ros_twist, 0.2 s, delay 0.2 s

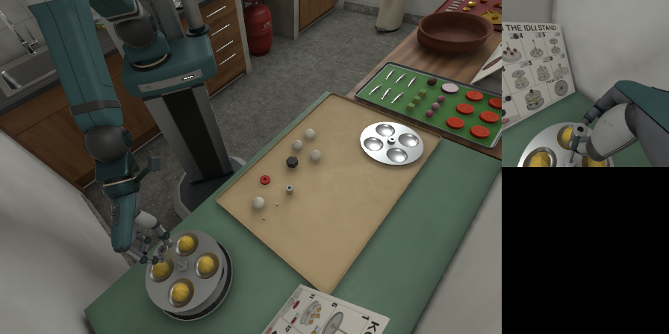R 700 -3 215, 27 38 -88, 82 -58 0, 8, tips 16 30 124, 15 61 125, 7 45 63. Camera 932 201 705, -61 3 -79, 23 96 -14

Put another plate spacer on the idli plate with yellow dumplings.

twist: {linear: {x: 0.000, y: 0.002, z: -0.138}, angular: {x: 0.00, y: 0.00, z: 0.00}}
gripper: {position: 0.000}
thumb: {thumb_x: 0.000, thumb_y: 0.000, thumb_z: 0.000}
index: {index_x: 0.000, index_y: 0.000, index_z: 0.000}
middle: {middle_x: 0.000, middle_y: 0.000, middle_z: 0.000}
